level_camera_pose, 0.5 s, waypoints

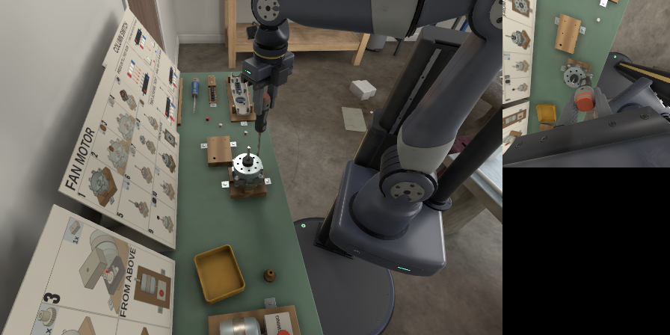R 51 393 549, 0 100 0, 74 0 67, 30. Base. Camera 652, 4 75 67, 100 -5 0
R513598387500600500574500567030 B500500500

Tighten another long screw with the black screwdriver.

R511599387500600500590500456021
